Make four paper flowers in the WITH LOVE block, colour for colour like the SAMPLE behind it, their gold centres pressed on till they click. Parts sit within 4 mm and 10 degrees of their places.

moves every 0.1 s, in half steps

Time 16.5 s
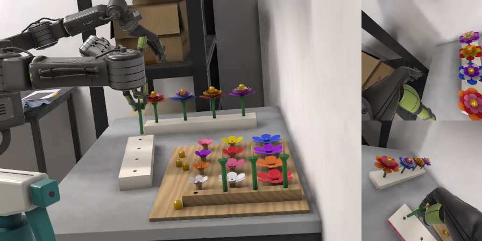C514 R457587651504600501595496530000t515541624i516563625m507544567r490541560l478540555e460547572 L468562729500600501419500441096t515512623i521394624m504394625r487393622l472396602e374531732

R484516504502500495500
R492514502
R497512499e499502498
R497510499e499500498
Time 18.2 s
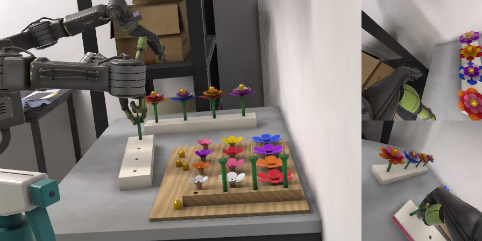C514 R455598651506600502595494530000t515541624i516563625m507544567r490541560l478540555e460552572 L468562729500600501419500441096t515512623i521394624m504394625r487393622l472396602e374531732

R496496502t500501500i500499500
R496494502t500499500i500501500
R497494499t500497499i500504500
R497494499t500495500i500505500
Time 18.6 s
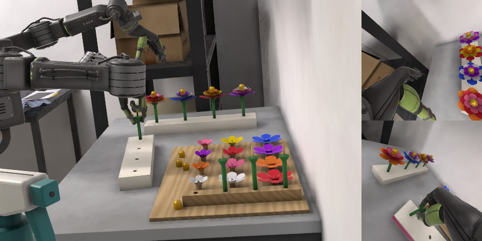C514 R455597651506600502595494530001t515539624i516566625m507544568r490541560l478540555e460552572 L468562729500600501419500441096t515512623i521394624m504394625r487393622l472396602e374531732

R498492501t500482500i500511500m500500502r500500502l500500502
R498482501i499507500m500500505r500499503
R497472499i499501501m500500505r500498503
R496454500m500500504r500499503l500500502
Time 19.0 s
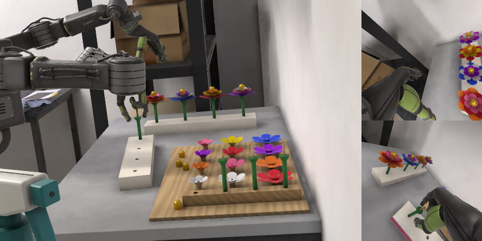C514 R455593651506600502595494530020t515523624i515573626m507544572r490539563l478540557e460550572 L468562729500600501419500441096t515512623i521394624m504394625r487393622l472396602e374531732

R498438496i500498500e502466504
R508436476e496462473
R522448449r500501501l501500501
R533468423499502503500
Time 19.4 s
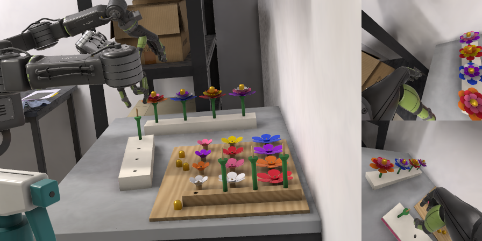C514 R459581644506600502595494530021t515522624i515571625m507543574r490540565l479540559e459544566 L468562729500600500419500441096t515512623i521394624m504394625r487393622l472396602e374531732

R542490405
R545500397l500499501
R545500397500502500500
R545500397
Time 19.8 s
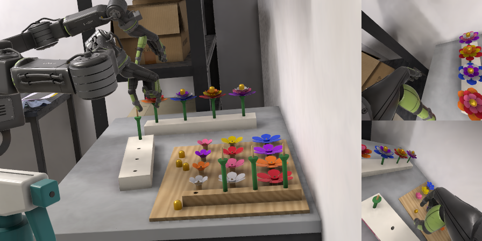C514 R469581621504600502596495528021t515522624i515571625m507543574r490540566l479539560e446544540 L468562728500600501419500441096t515512623i521394624m504394625r487393622l472396602e374531732

R546498399498502501500
R544498400498502501500
R543498398498502501500
R545498397498504501500
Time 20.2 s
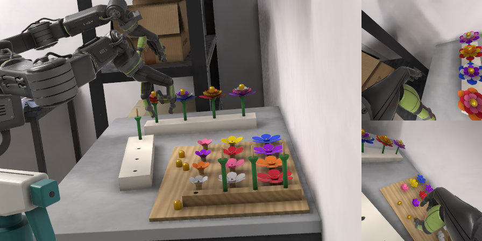C514 R479582599503600501596497527021t515522624i515571625m507543574r490540566l479539560e427542522 L468562729500600500419500441096t515512623i521394624m504394625r487393622l472396602e374531732

R545500397
R544500400500502500500
R544498400501502502500e449500474
R543498398499504503500e463504485
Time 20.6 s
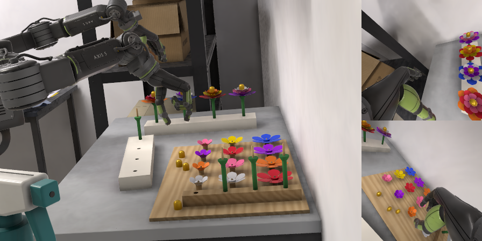C514 R490582577502600501597498525021t515522624i515571625m507543574r490540566l479539560e414541515 L468562729500600501419500441096t515512623i521394624m504394625r487393622l472396602e374531732

R544500400e472500489
R543502398498502501500e481500494
R543498398498502501500e489500496
R543498398e497502499
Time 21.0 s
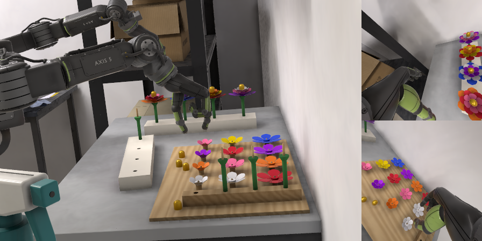C514 R500582555500600500597500524021t515522624i515571625m507543574r490540566l479539560e409541513 L468563729500600501419500441096t515512623i521394624m504394625r487393622l472396602e374531732

R544498400498502501500e505504502
R543498403
R540498406500502500500
R531498424
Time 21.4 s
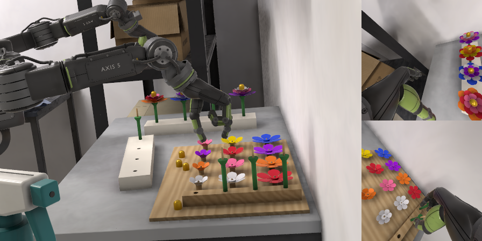C514 R510583534499600501597500522021t515522624i515571625m507543574r490540566l479539560e412542514 L468562729500600501419500441096t515512623i521394624m504394625r487393622l472396602e374531732

R522498446497502499500
R511496472
R500496491
hold
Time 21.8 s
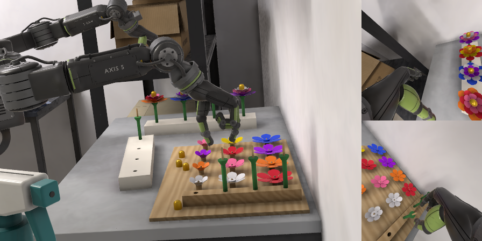C514 R513583529500600500598500522021t515522624i515571625m507543574r490540566l479539560e414542515 L468563729500600501419500441096t515512623i521394624m504394625r487393622l472396602e374531732

hold
R498514501
R498532501
R498540501
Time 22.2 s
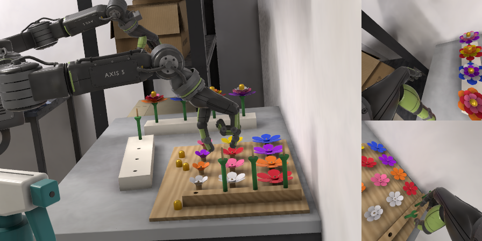C514 R513588529500600500598500522021t515522624i515571625m507543574r490540566l479539560e414542515 L468562729500600501419500441096t515512623i521394624m504394625r487393622l472396602e374531732

R498540501
R498536501
R496532502
R496524502
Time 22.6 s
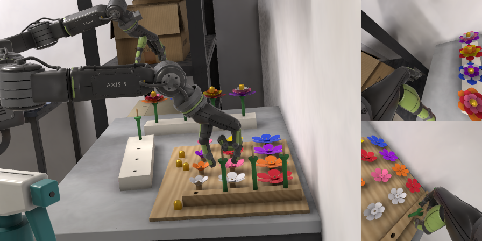C514 R513596529500600500598501522021t515522624i515571625m507543574r490540566l479539560e414542515 L468562729500600501419500441096t515512623i521394624m504394625r487393622l472396602e374531732

R497516499
R497506499
hold
hold
R496496502t500505500i500496500
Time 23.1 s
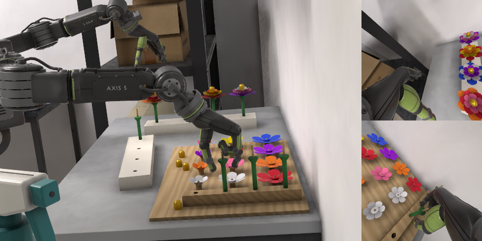C514 R513598529500600500598500522021t515522624i515571625m507543574r490540566l479539560e414542515 L468562729500600501419500441096t515512623i521394624m504394625r487393622l472396602e374531732

hold
R496498502i500496500
Rt500504500i500496500
Ri500496500
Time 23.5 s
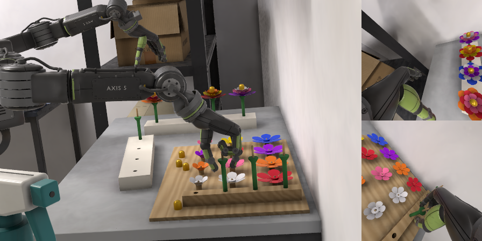C514 R513598529500600500598500522013t515527624i515567625m507543574r490540566l479539560e414542515 L468562729500600501419500441096t515512623i521394624m504394625r487393622l472396602e374531732

Rt500504500i500496500
Rt500504500i500496500
Ri500495500
Rt500504500i500495500
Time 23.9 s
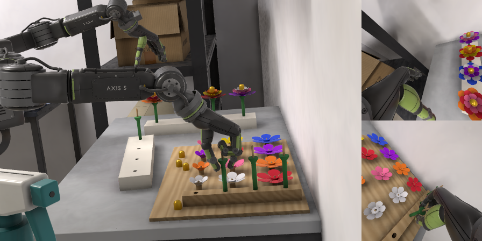C514 R513598529500600500598500522006t515532624i515562625m507543574r490540566l479539560e414542515 L468562729500600501419500441096t515512623i521394624m504394625r487393622l472396602e374531732

Rt500504500i501495500
Rt500504500i501495500
Rt500504500i501495500
Rt500502499i500497499
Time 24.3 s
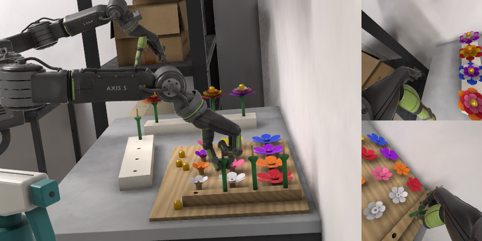C514 R513598529500600500598500522001t515535625i516558626m507543574r490540566l479539560e414542515 L468562729500600501419500441096t515512623i521394624m504394625r487393622l472396602e374531732

Rt501505498i501494497m500500498r500500498l500501498
R498492501m500500497r500500497l501500497
R496474502t501507498i501493498m500500497l501500497
R495454503t500507499m500500497r500500497l501500498
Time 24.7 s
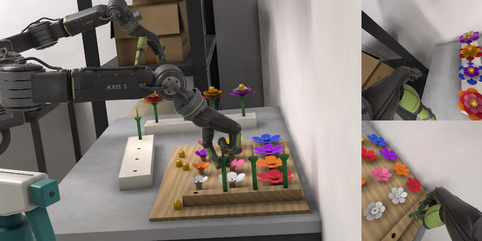C514 R513596529500600500598500522000t516536624i516557625m507544571r490540563l479539557e414542515 L468563729500600501419500441096t515512623i521394624m504394625r487393622l472396602e374531732

R487444515500496500500e494504496
R479448533500492500500m500500497r500500497l500501498
R465468560500486500500
R453488581500480500500
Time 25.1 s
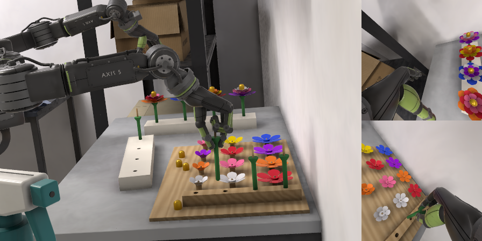C514 R509586536500600499596500528000t515536625i516557626m507544568r491540560l479540555e411542514 L468562729500600501419500441096t515512623i521394624m504394625r487393622l472396602e374531732

R448496593500474500500t501506498m500500498r499501499l500501499
R449498595502470499500
R448498593503468501500e494508496
R448498593501466502500
